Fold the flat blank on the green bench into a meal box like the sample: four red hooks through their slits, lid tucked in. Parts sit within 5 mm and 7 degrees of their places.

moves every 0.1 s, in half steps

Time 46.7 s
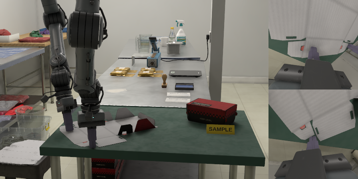C514 R459639585502600497597499523000e465526518 L431638627518593469545464419000e405530713

R497484505
R494474508
R490468513
R484464524
R477468532504498502500 L500512500
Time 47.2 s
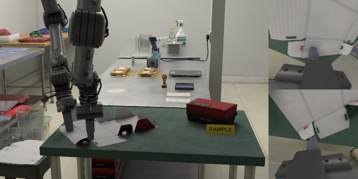C514 R457631588502600497597499523000e466525517 L431638627518593469545464418000e405530713

R475488539511488507500 L500510500
R477508538518476509500 L500508500
R483514533520470509500
R483512530522470511500
R485516528520470512500
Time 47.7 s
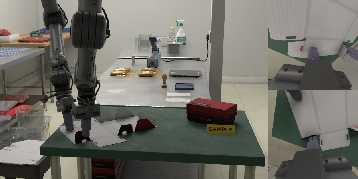C514 R451632598494599512591501542000e467526518 L431638627518593469545464419000e405530713

R488520523519472510500
R493514514512482505500
R494504505
R477490516
R457480530
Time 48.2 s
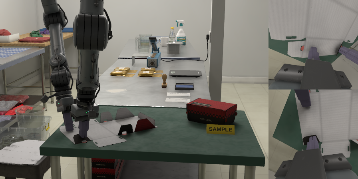C514 R446634603487597520584500555000e468527520 L431638627518593469545464419000e405530713

R450478534
R456482531501502502500 L500506500
R476502530509508505500 L500496500
R495524528515514508500 L498484504501500502500e506492511
R504528515511512507500 L492482522511504507500
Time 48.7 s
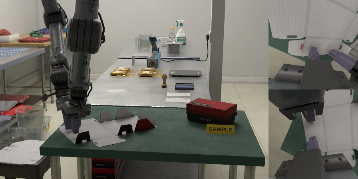C514 R439634612485595527587500549000e463530524 L430635627517594470545466418000e406530714

R505524503 L483488545520506512500
R503522497 L478494555523506512500
R502518499 L478498555526508512500
R500510500 L479504556526508512500e505498503
L481510555524508514500e506500498
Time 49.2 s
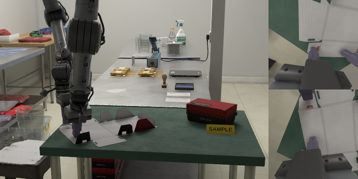C514 R440637612484595528588500548000e463531525 L425635641506599489542488410000e406527718

L484510550522506511500e501504494
L487510537518506509500
L492514522
L498518507504500502500
L498514501
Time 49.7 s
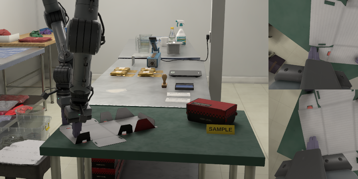C514 R440637612484595528588500548000e463531525 L423639649499600503539503408000e406529716

hold
hold
R500510500 L504502492
R500512500 L506502485
L507502484
R498512501 L505500488
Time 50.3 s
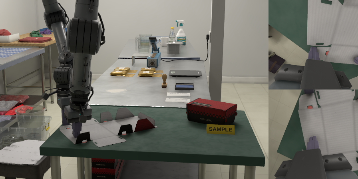C514 R440637612485595528588500548000e463531525 L424639647499600503539503408000e406530714

L503494495
L503484495
L505472491
L506466485e499496506
R500512500 L512464474
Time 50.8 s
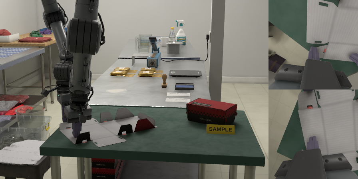C514 R440637612485595528588500548000e463531525 L424634646499600503539504408000e405529715

L516470463496500498500
R500510500 L518490456484500493500
L520510455469500487500
L516514469464500485500
L513512471467500486500e508484522
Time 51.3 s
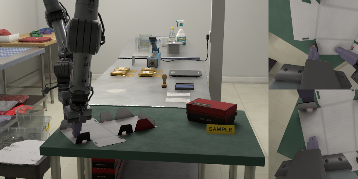C514 R440637612485595528588500548000e463531525 L428631637504599489539488409000e407528717

L513514471478500489500e510498502
L518516477
L536506493499496498500
L558492514503492500500
L570490525503490500500e524494501
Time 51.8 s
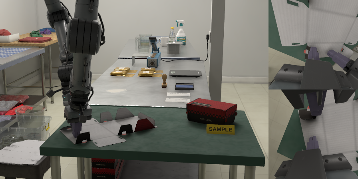C514 R440637612485595528588500548000e463531525 L437633633511597477540475412000e410528716

L572496524501490502500e527496498
L559506518501490502500e522500492
R500508500 L541514515
R500496500 L520518509500498500500
R506484501 L507520505500498500500
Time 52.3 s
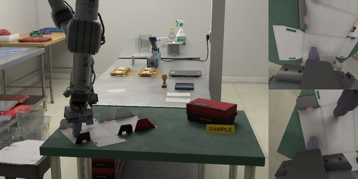C514 R440637612485595528588500548000e463530525 L451636637512597479546476415000e415528714

R533482509496506498500 L500520500
R566490513489514496500 L500516497
R583494512485518494500 L500510500
R586494497482518494500
R579496470482518494500
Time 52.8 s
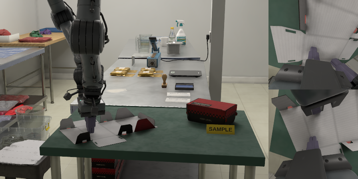C514 R456634613491598519593501537000e465531526 L451638637512597479547476415000e415529712

R571500448485518494500
R564502433485518494500
R563502432484518493500
R560506432484518493500
R553512430485516494500
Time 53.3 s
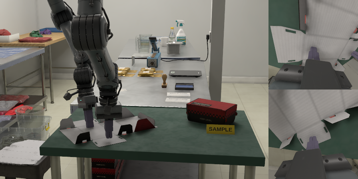C514 R475634596499600505598500520000e467527520 L451638637512597479547476415000e415529712

R540512438486514496500
R530512454489512496500
R516516476
R506518492
R502512499
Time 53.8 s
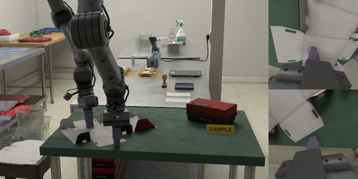C514 R481639586501600498599499512000e468526518 L451638637512597479547476415000e415529712

hold
hold
R495502507
R492502512 L500510500
R490502516
R492500512 L502510499
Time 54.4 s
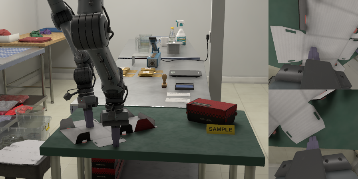C514 R480639587501600497599499512000e468527519 L451638637511597479547476415000e415529712

R497492505
R498480504
R498470507
R495464509
R490458516
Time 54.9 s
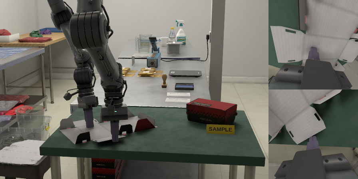C514 R480633589501600497599499512000e467525517 L451638637511597479547476415000e415529712

R486454524 L500510500
R481454537
R473460549504500502500
R468478558516500507500 L500508500
R466496559527500514500e443506513
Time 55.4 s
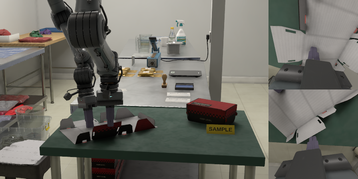C514 R474622599499600502599500512000e465526518 L451638637511597479547476415000e415529712

R475486545520500512500e450502508
R485464526507498505500
R483472533506488501500
R470494546508478501500
R471518543510474499500
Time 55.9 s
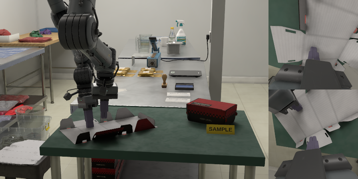C514 R467618610493599513598504521000e460527521 L451638637512597479547476415000e415529712

R478534534510472499500
R487552519510472499500
R495562509510474499500
R498558501508478501500
R500546500508482501500 L500504500
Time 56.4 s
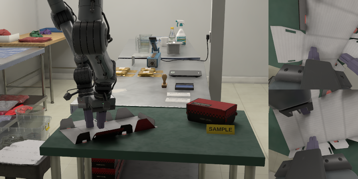C514 R464630616490598519590501543000e467532527 L451638637512597479547476415000e415529712

R500532500 L500494500
R500522500 L497482505
R498518501500500500500 L486480530505500503500e496486524
R500518500 L472488557514500507500e493482529
R501510502 L466494572518500509500e487482529
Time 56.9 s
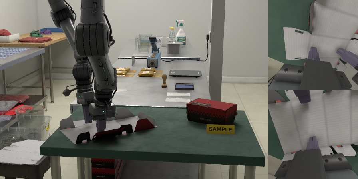C514 R464638616488597521588500548000e468533530 L448635643509598484547481414000e414526717

L460498574519500510500e483484527
L460504574517500512500e482488523
L461510572517500512500e484490518
L466510562515500508500e489492515
L476510546511500507500
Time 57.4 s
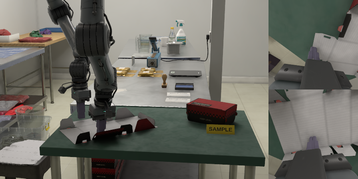C514 R464638616488597521588500548000e468533530 L438636662500600499548499412000e410523723

L486514524
L495518507503500500500
L500512500
hold
hold
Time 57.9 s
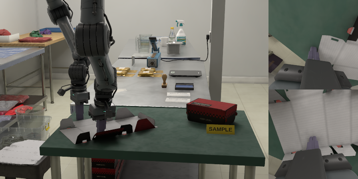C514 R464638616488597521588500548000e468533530 L436639665499600502548503412000e409523722

R501510502 L503502495
R501512502 L507502489
L510502487
R500512503 L508500488
L505492493
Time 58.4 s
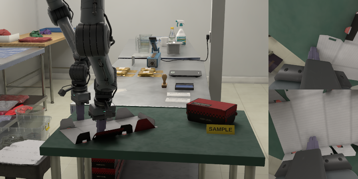C514 R464638616489597521588500548000e468533530 L437638664498600503548503412000e410524721

L503480495
L505468491e501492510
L507462489e502490509
L512458483e501494504
R501512502 L515454474e504500499
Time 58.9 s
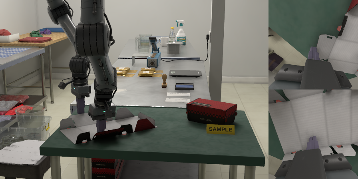C514 R464638616489597521588500548000e468533530 L438629662498600503548504412000e410523723

L522454461
L529460450496500498500
R501510502 L534480441482500491500
L535496439473500483500
L524482460481500487500e503490513
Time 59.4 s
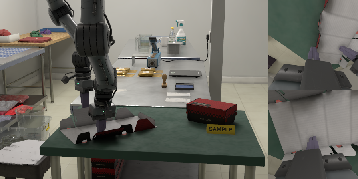C514 R464638616488597521588500548000e468533530 L446622648505600491548490413000e411524721

R500506500 L513462471494500492500
R500496500 L501474455507498489500
R505482503 L487500428517498483500e523530450
R527476519497500500500 L481524412522498479500e553530430
R552478540495500497500 L481542417525498477500
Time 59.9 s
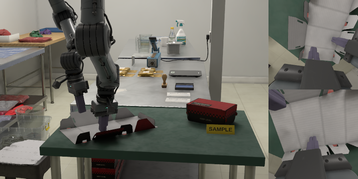C514 R467634618489597520588500548000e469533530 L443621631519598503548493413000e417529712

R567478559495500494500 L481554430525498474500
R566478557493500495500 L479556434522498476500
R566480554492500496500 L483548442517498480500
R568482560493500495500 L486538455514500486500
R567486564493500495500 L493528480508500491500
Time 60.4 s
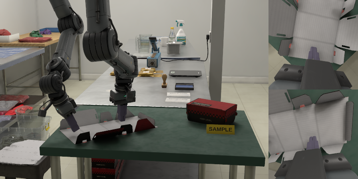C514 R486629634494599514587499548000e473539545 L439634616537591520548500412000e429535682

R567490564493500495500 L498522494
R565492566493500495500 L501520502
R567492564493500495500 L500516500
R568494560493500495500 L499510498
R572498555492500494500
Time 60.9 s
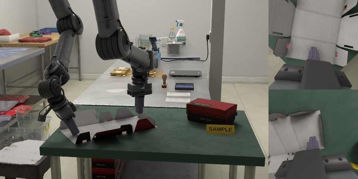C514 R505627652498600507587498549000e481542567 L439637616538590521549500413000e429536678

R566516544492500494500
R557532534493500495500
R537544519495500497500
R516546507496500495500
R503538500
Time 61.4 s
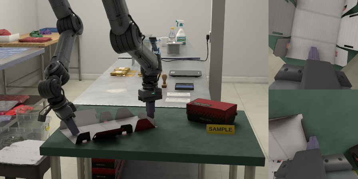C514 R516635659502600502587498549000e491538583 L439637616538590521549500413000e429536678

R500526497
R500514497
R500504497
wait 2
Re489504499
Re476508499
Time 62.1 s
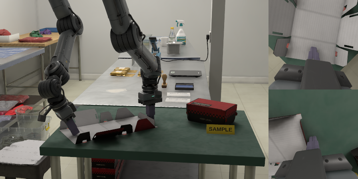C514 R516639659502600501587497549000e491538585 L439637616538590521549500413000e429536678

Re472508500
Re473508502
R497502497
R491502492e482506491 L499512498
R485502489e483506488
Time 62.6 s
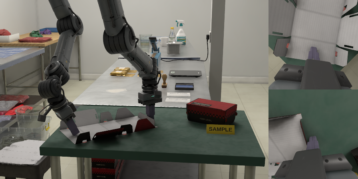C514 R516639658503600502587497549000e485540584 L439637616538590521549500413000e429536678

R481502487e486506486
R481502487e491506486 L500512500
R481502487 L501512502
R485498489 L504512502
R487488490
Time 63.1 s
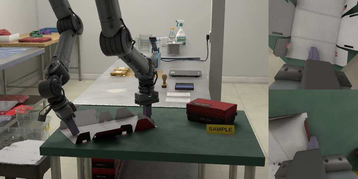C514 R512638657503600502587496548000e482541580 L439637616537590520548500413000e429536679

R487480490
R485472489 L504512502500500500500
R484466487
R480460485
R473456483 L501512502
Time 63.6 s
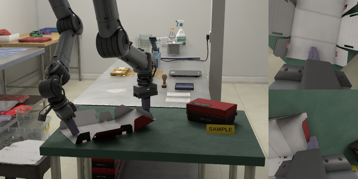C514 R511630656504600503587496548000e480542575 L439637616537591520548500412000e428536679

R465454477
R456456472 L500512500
R448458468
R442470465493500511500
R442488465485500523500 L500510500
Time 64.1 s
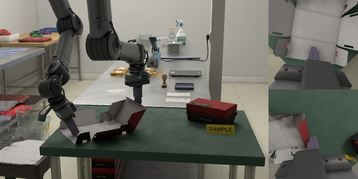C514 R502616651503600502587496548000e471543566 L439637616537591521548500412000e428536678

R448496468482500531500
R450500471481500534500
R460520474482500531500
R484546487483500527500
R500562497487500521500
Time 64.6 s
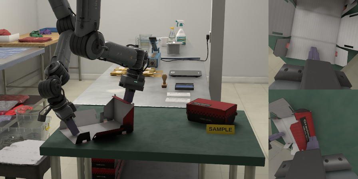C514 R489619643475596486584529546000e460542579 L439637616537590521548500413000e429536678

R500564500492500515500
R497548497
R495516494498500501500
R490484491
R477462485
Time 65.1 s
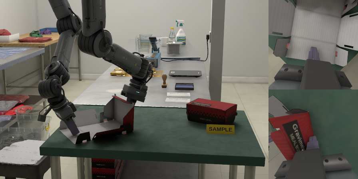C514 R488628643466592481581539545000e464541584 L439637616537590521548500413000e429536678

R466454478
R457456473502500499500
R450464468503500495500
R443476466504500492500
R442486465507500489500
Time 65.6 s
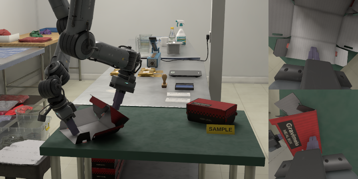C514 R476618636470594483582535545000e450541571 L439637616537590521548500413000e429536678

R446496467507500486500
R457482473507500489500
R477440485503500495500
R491408495
R497398500
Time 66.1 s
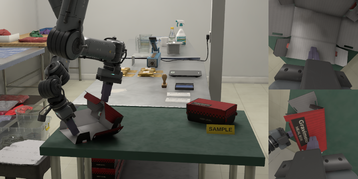C514 R467606631478597488585525547000e443538557 L439637616537590521548500413000e429536678

R492410494e474490493
R481434487
R471468480
R465506480
R468544480
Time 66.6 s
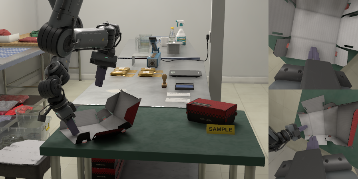C514 R461592628478597487585526547000e438535552 L439637616537590521548500413000e429536678

R477576485
R484598490 L498504501
R488604492 L498490501
R496602498 L495484497498504504500
R509600505 L487490490496512514500
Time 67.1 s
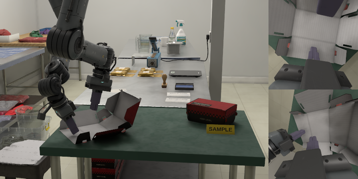C514 R457618625477596487584526547000e447538550 L438635615536591520547500412000e429536680

R519592510 L481500487492518522500
R520572512 L476504486491520523500e487502519
R513552510 L474504485491520523500
R507534502 L476504484491518523500
R502524499 L476504484492518522500
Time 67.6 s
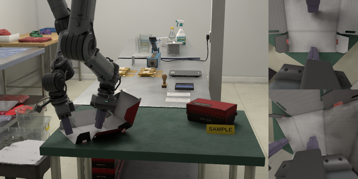C514 R460635627477596487584526547000e454541557 L433635612520598509532502405000e424537685

R500520500 L476504484492520522500
R500514500 L477504485491520523500
L477504488491520523500
L481508490494516518500
L491514492498508510500
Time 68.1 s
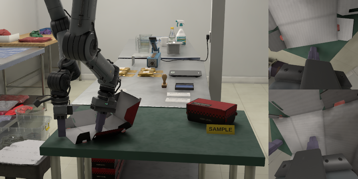C514 R460638627477597487584526547000e455541558 L426636608500600499514499401000e419538684

L499516498
hold
hold
R500510500 L505502506
L510502509e511498504
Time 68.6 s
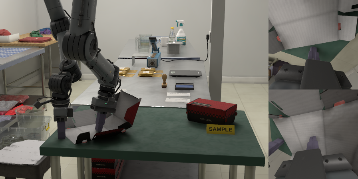C514 R460638627477597487584526547000e455541558 L426638607497600498512499401000e419539683

R497510500 L512502511
L513500510
L508492506
L508480506
L509470508
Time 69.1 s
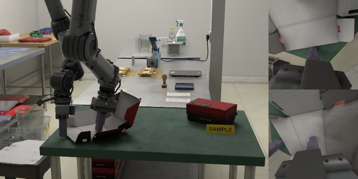C514 R460638627477597487585526547000e455541558 L428636608497600498512499401000e420538685

L512464508
L517460512
L527456517e496498517
R500510500 L539456525e498496517
L551460530503500495500e500496516
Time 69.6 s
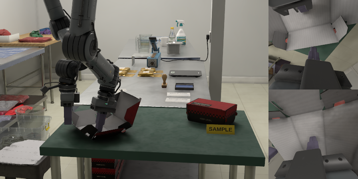C514 R460638627477597487584526547000e455541558 L434624612497600498512499401000e418538688

L558480535510500484500e520490517
R500508500 L558496535515500474500
L536480522512500480500
L510460512502498493540
L487464531494488502540
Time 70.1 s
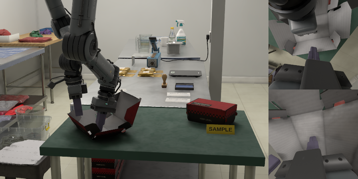C514 R460638627477597487584526547000e455541558 L443617618509599505514503401000e419537692

R500506500 L469476560491478508540
R500494500 L460482574489472512540e429488564
R500480497503500497532 L464482579487470513540e433480566
R507466481514498491500 L484484581487470513540e443476563
R512460461526496484500 L501488582487470513540e458472556
